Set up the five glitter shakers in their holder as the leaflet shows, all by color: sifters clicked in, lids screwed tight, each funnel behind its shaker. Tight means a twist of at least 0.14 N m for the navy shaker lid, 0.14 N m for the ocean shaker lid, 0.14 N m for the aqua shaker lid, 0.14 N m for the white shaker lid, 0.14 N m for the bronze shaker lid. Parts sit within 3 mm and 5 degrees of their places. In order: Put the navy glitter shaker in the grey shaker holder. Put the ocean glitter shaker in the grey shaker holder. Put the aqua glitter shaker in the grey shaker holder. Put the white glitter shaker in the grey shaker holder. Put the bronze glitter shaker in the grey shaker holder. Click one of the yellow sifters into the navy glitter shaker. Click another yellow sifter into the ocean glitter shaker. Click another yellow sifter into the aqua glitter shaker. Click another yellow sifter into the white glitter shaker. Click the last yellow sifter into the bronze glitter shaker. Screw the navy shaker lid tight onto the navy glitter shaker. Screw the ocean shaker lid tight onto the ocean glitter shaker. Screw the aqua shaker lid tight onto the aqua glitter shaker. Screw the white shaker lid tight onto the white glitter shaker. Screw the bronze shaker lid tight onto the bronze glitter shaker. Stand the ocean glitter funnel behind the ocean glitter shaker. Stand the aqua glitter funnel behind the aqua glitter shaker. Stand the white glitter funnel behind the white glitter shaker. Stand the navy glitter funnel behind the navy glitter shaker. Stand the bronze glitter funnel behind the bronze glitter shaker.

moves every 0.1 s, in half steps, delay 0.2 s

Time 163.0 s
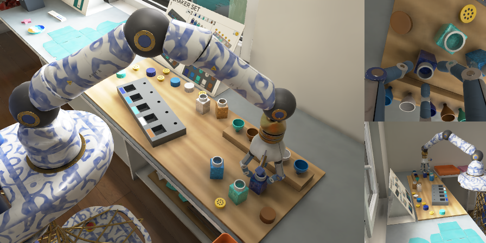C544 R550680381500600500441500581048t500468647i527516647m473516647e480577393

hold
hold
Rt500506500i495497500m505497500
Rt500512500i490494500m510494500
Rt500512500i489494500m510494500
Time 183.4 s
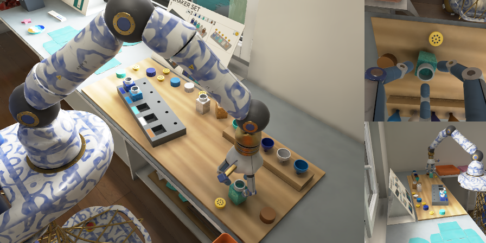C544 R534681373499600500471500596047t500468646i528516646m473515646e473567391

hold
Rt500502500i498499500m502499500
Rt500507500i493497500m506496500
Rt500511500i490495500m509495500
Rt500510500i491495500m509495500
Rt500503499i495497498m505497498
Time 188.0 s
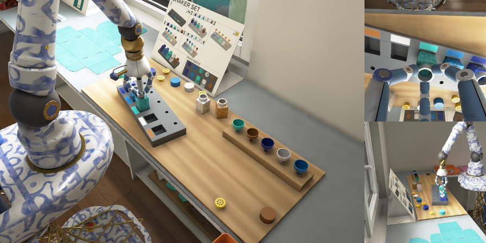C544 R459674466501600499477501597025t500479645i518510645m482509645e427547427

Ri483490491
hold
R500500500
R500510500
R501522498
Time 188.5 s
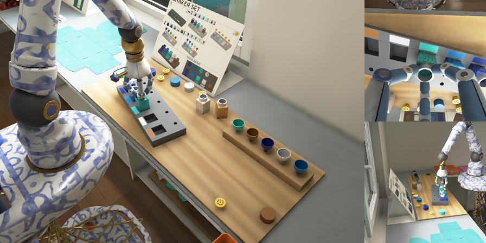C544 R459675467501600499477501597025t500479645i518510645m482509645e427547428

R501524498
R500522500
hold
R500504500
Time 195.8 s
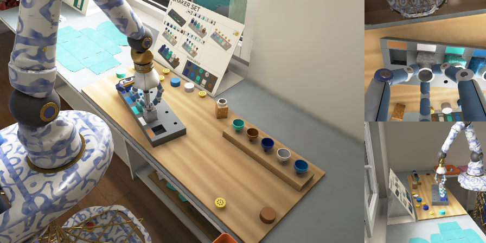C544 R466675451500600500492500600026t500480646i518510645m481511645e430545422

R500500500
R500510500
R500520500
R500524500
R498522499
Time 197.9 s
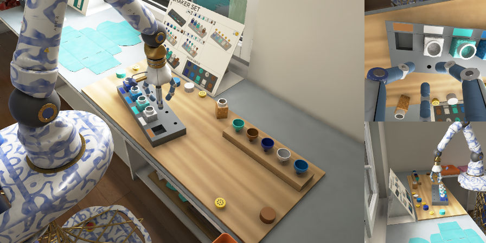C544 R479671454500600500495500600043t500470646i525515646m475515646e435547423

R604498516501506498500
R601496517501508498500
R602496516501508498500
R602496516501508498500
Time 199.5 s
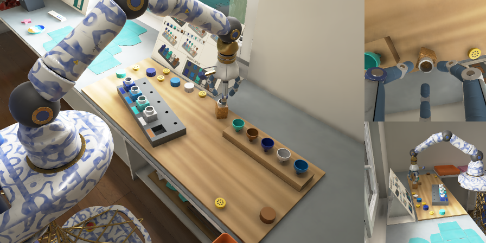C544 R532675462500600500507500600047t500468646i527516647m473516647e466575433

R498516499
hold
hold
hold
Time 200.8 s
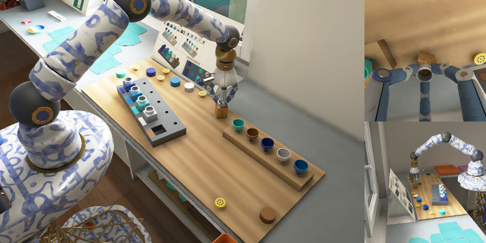C544 R531681462500600500507500600026t500478645i518510645m482510646e467577434

R486470492
R462462482501494498500
R432466470500486500500
R412474462499482502500t500511495i484492492m515491492
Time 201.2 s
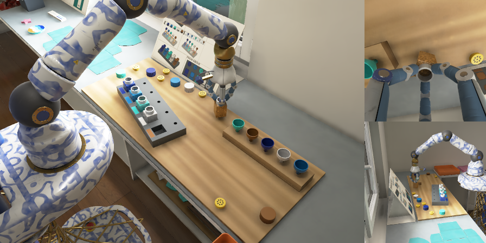C544 R529677461500600500507500600026t500479645i518510646m482510646e465575433

R405478457499480502500t500513495i482491491m517490491e440432473
R403480456497480501500t500514493i480490489m519489489
R403480456497480501500
R403482456499478502500
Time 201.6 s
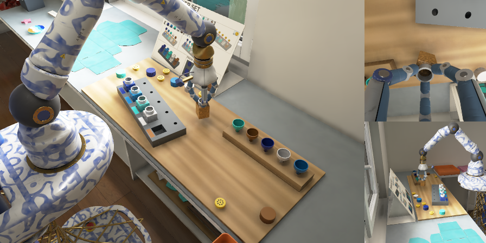C544 R510672452501600501493499600025t500479645i518510645m482510646e454560427

R403482456499478502500t500514494
R405482457497480501500
R405484457499480502500
R420496463499484502500
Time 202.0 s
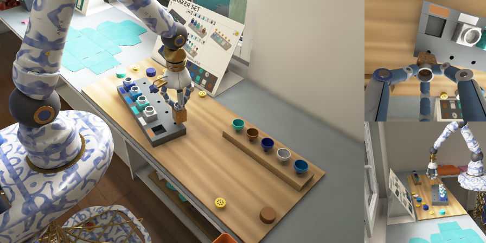C544 R490668443501600501478500597025t500479645i518510645m482510646e441548418

R445514475
R472520489497496503500
R491510496
R496500498499500502500
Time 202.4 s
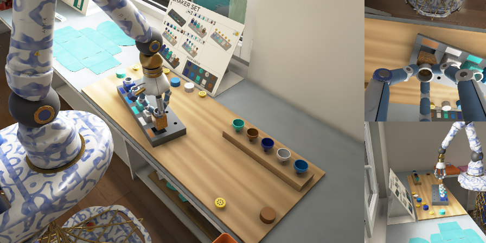C544 R475669437501600501469500595025t500479645i518510645m482510646e431542411

R500498500
hold
hold
R500506500498504499500
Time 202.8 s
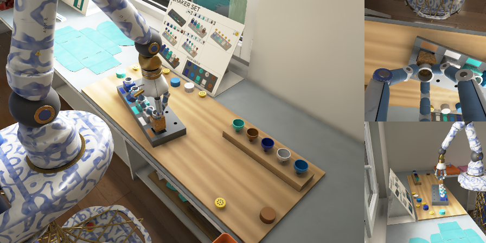C544 R474670437500600500468500595025t500479645i518510645m482510646e431542412

R500514500497508501500
R499514502
R500512500
R500512500
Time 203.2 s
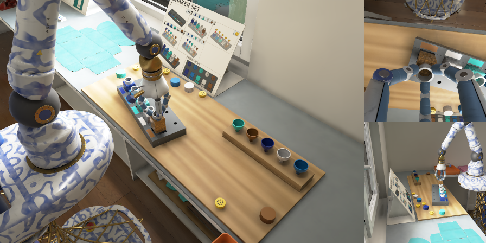C544 R474672437500600499472501596025t500479645i518510645m482510646e433543413

R500512500
R500508500
hold
hold
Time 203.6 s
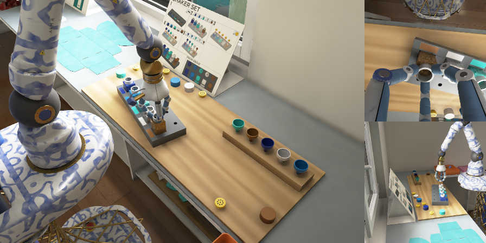C544 R474675437500600499472501596025t500479645i518510645m482510646e435544415

hold
R500510500
R500522500
R500524500
R498520499
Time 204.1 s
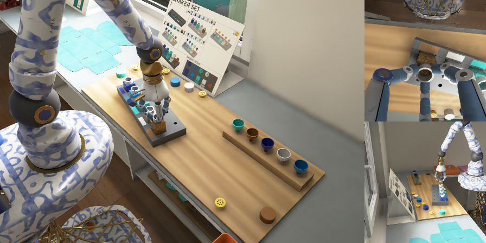C544 R474676437500600499472501596025t500479645i518510645m482510646e436545416

R498512499
hold
Ri482489490
hold
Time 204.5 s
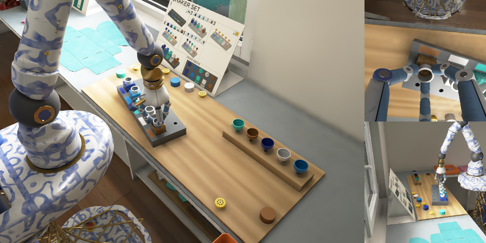C544 R474680437500600499472501596025t500479645i518510645m482510646e438547418

Rt500511496i486492493m515492493
Rt500504499i495497498m505497498
R500502500t500499500i500501500m499500500
R500500500t500499500i501501500m499501500
R500496500t500498500i501501500m499501500
R500478500t500498500i502501500m499501500
R498460506503500499500t500494500i505503500m494503500
R487452536t500493500i506504500m493504500
R478458569i506504501
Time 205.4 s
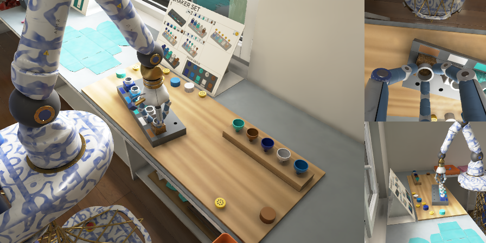C544 R474678437500600499472501596031t500476646i520511646m480511646e437546417

R471476592t500497501
R468494599
R467504601502500501500
R465508600
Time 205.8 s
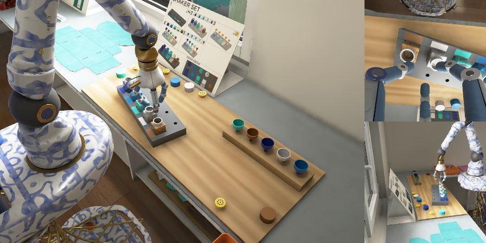C544 R470670450501600499472501596045t500469646i526515646m473515646e430544417

R465508600
R467508601e489526558
R468508599502500501500
R468508599
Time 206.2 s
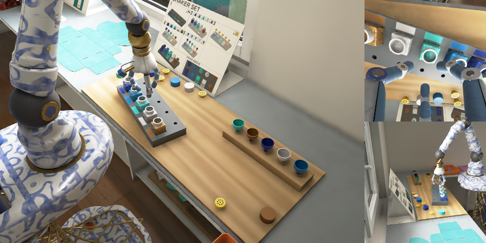C544 R463671471501600499472501596046t500469647i527516647m473515646e429548428

R468508599
R467508601
R467508601
R468508599
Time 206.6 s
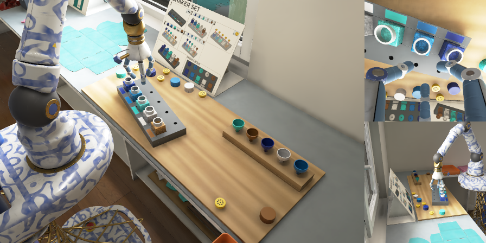C544 R456673493500600499472501596046t500469647i527516647m473515646e427555441

R468510599
R467510597
R470516596
R471522592
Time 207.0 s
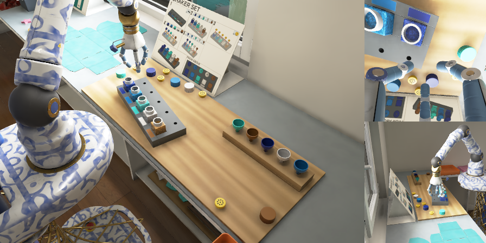C544 R449675515501600499472501596046t500469647i527516647m473515646e425565453

R474536584
R478548571
R486552546
R495548522
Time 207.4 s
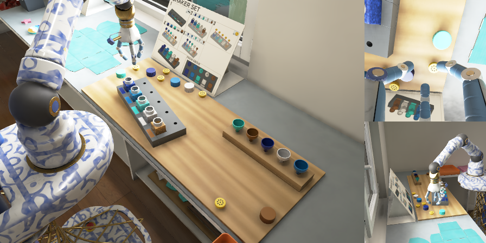C544 R443680535501600499472501596046t500469647i527516647m473515646e423581465

R501528507
R502510501502500501500
hold
hold
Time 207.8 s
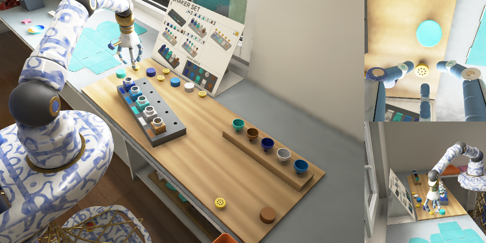C544 R441689541501600499472501596046t500469647i527516647m473515646e422592470

R513508501
R523516503
R516526502
R506528500
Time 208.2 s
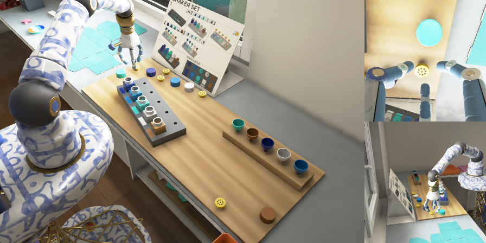C544 R442690541500600500472500596046t500469647i527516647m473515646e423593470

R501518498
hold
hold
hold
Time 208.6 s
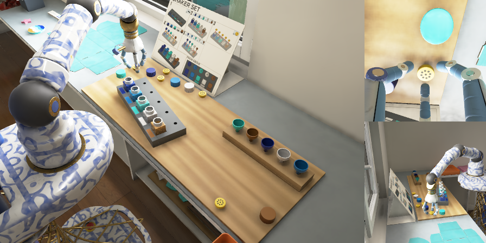C544 R444695541500600500472500596046t500469647i527516647m473515646e425596471

R500500500t500503500i498499500m502499501
Rt500509500i493496500m506497501
Rt500513500i490494500m510495500
Rt500504500i497498500m503498500
Rt500509496i489493495m512493495
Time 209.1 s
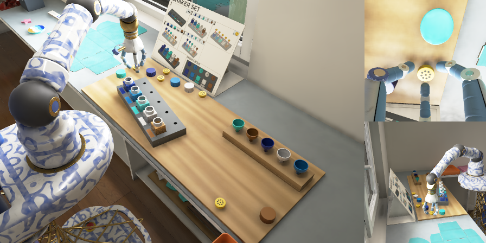C544 R444695541500600500472500596041t500472647i525515647m474514647e425596471

Rt500519490i476486486m525486486
Rt500529483i466480474m535480474
Rt500528483i466481474m535480473
R501496498m534480474
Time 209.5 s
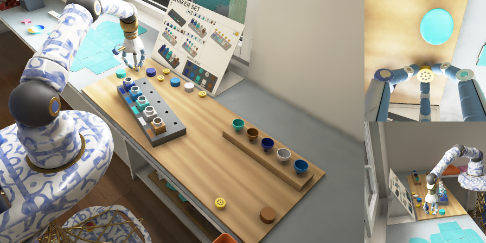C544 R444695541500600500472500596025t500480645i518510645m482510646e425596471

R499478491t500527484
R500460478
R498448452
R495446427e488404456
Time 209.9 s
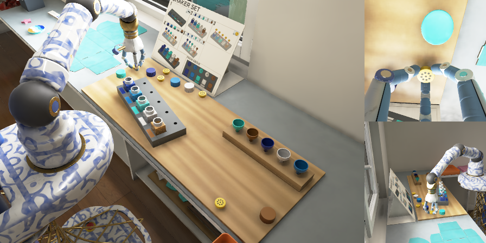C544 R444693541500600500472500596023t500482645i518509645m482511645e425594470

R495448412e485402446
R495450405
R495450405
R495450405
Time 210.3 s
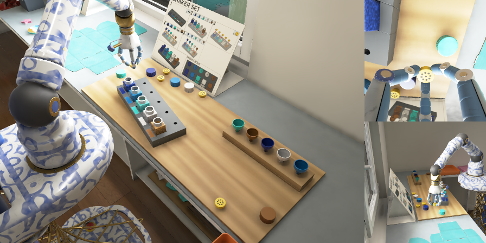C544 R443682527501600501472499596023t500482645i518509645m482511645e423575461

R497452406
R497460412i466482475
R496482431
R497506455
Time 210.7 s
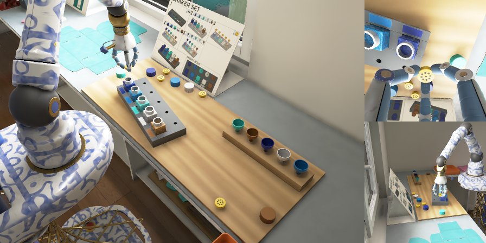C544 R442672507500600501472499596023t500482645i518509645m482511645e421558446

R499510480
R500504494
hold
Ri465483475m534479474
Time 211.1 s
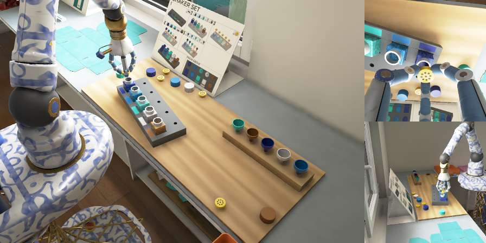C544 R441671496500600501472500596023t500482645i518510645m482511645e420553440

R502502501
R504512500502500501500
R507522499504500500500
R505522498
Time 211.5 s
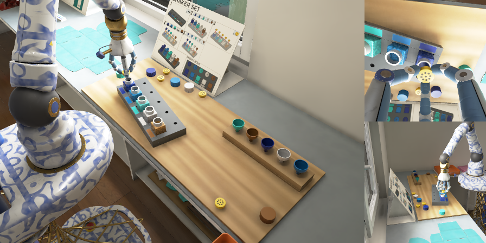C544 R442671496500600500472500596023t500482645i517510645m482510646e420553440

R501516498
R501514498
R501514498
R500518500
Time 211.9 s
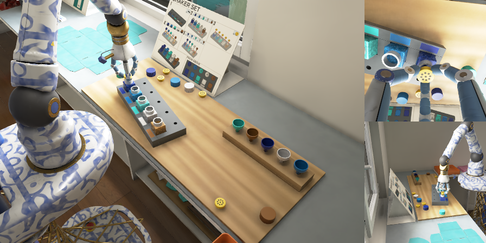C544 R443675496500600502472498596023t500482645i517510645m482510646e422554442

R500518500
R500516500
R500518500
Ri467480475m535480474
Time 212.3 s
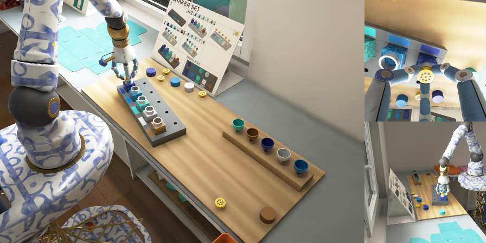C544 R443678496500600502472498596023t500482645i517510645m482510645e422555443

hold
R500510500
R500502500
R500494500
R500490500
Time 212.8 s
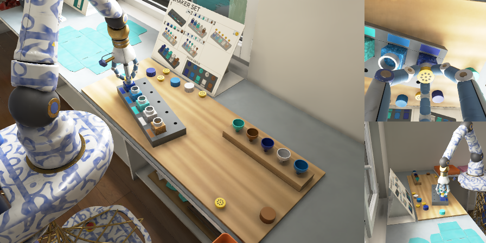C544 R443678496501600502472498596023t500482645i517510645m482510646e422555443

R500490500
hold
hold
hold
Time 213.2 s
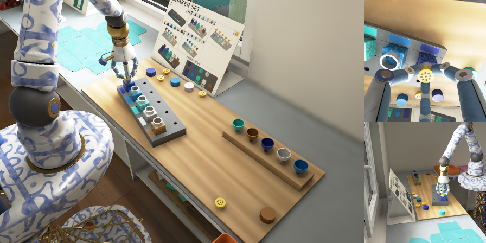C544 R443676496500600502472498596023t500482645i517510645m482511646e422555442

R500504500
R500508500
R500506500
hold
hold
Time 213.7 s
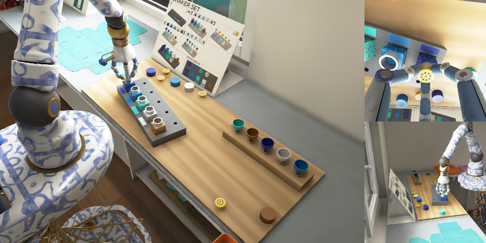C544 R443677496500600502472498596023t500482645i517510645m482511646e422555443

Rt500514493i481490489m519488489
R501498498t500499500i499500500m501500500
Ri501500500m499500500
R500494500t500499500i501501500m499501500
R502476501497500501500t500499500i501500500m499501500
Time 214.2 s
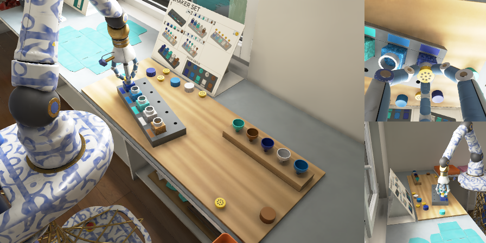C544 R443677496500600502472498596025t500481645i518510646m481511646e422555443

R506460507496498500500t500498500i501501500m499501500
R524472525497486501500t500492500i506504500m494503500
R542496545500472500500t500491501i507504500m494503500
R553512554500466500500m495503500
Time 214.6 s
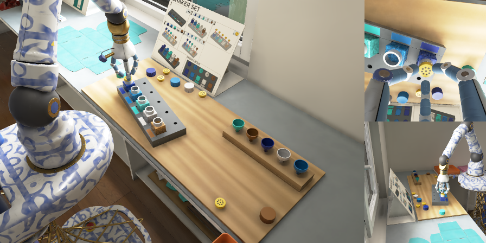C544 R443673496500600501471500596029t500479645i520511646m480512646e422554441

R553518556500464500500t500496501i503502501
R551520555501464498500m498501500e534548540
R552522553501464498500e531550536
R552520553503464499500e536554534
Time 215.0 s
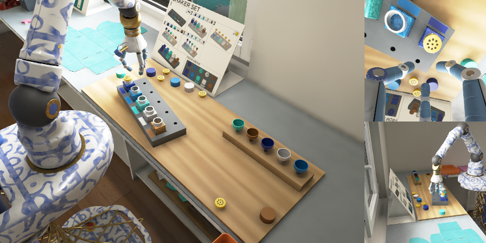C544 R453674507499600500450500586044t500470646i526515646m474515646e429561448

R553520554503464499500
R553520556503464499500
R553522556503464499500
R551522555503464499500
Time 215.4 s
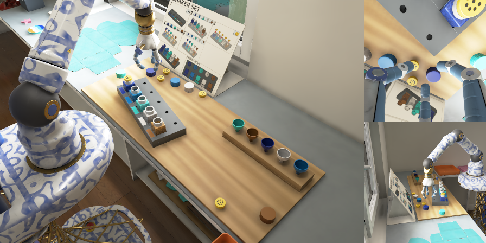C544 R465678519500600499428500570047t500469647i527516647m473516646e437573455

R551524551501466498500
R535534536501476498500
R520542521503488499500
R507528509
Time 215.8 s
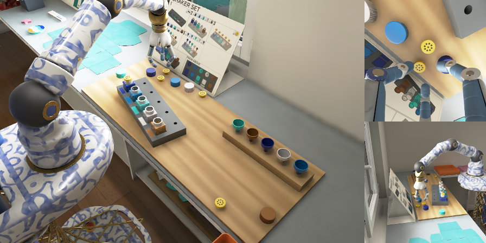C544 R476683530500600499412500548047t500469647i527516647m473516646e444591462

hold
hold
hold
hold
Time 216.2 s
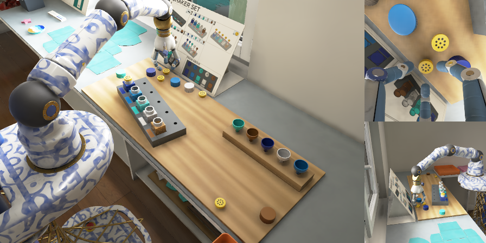C544 R478689533500600500410500544047t500469647i527516647m473516646e446598464

R498512499
R497524497
R499528497
R500524500
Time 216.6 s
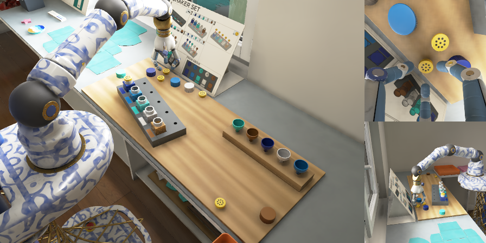C544 R478690533500600500410500544047t500469647i527516647m473516646e446598464

R500514500
hold
hold
R500500500
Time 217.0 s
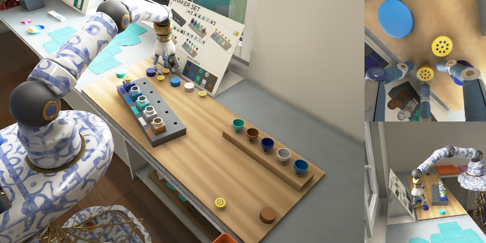C544 R478695533500600500410500544047t500469647i527516647m473516646e446601464

hold
Rt500506500i495497500m504497500
Rt500511500i490494500m509495500
Rt500512500i489494500m510494500
Rt500505500i495497500m509495500
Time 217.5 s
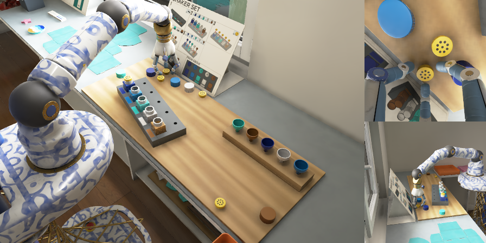C544 R478695533500600500410500544042t500472647i525514647m474515646e446601464

Rt500504500i496498499m504498500
Rt500511495i485492492m513493493
Rt500521489i474485483m524486484
Ri473485482m525485483
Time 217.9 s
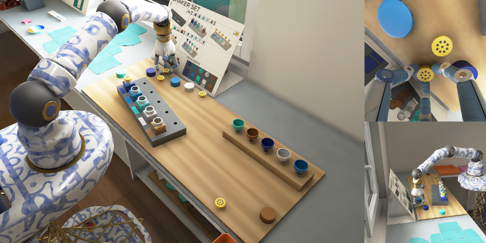C544 R478695533500600500410500544027t500479647i519511647m481511647e446601464

R496488494i475486484m524486485
R493468484500504500500t500520489i473485482m526485483
R484454465500514500500t500522488i472484481m527484482
R468452440499526502500i471484480m528483481
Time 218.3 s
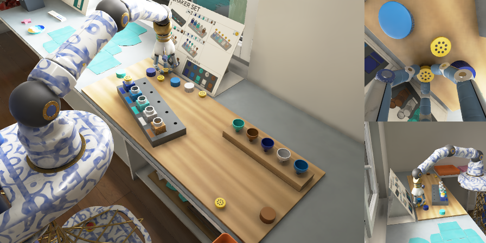C544 R478693532500600500410500544024t500481646i517510646m482511646e446600464

R458454422499534502500t500524486i469483478m530482479
R455458415497536501500
R455460415497536501500m529482479
R455460415497538501500
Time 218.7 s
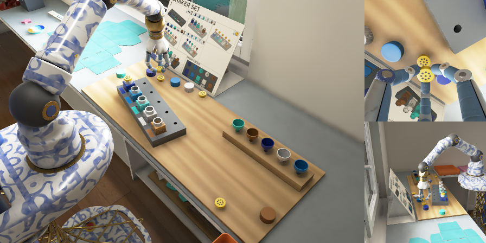C544 R471683519500600501421500561023t500482646i517510646m482511646e443580457

R456460413497538501500m530481478
R455460415497538501500i468482477e453432446
R455460415497538501500e452438444
R455462415499536502500e456444439
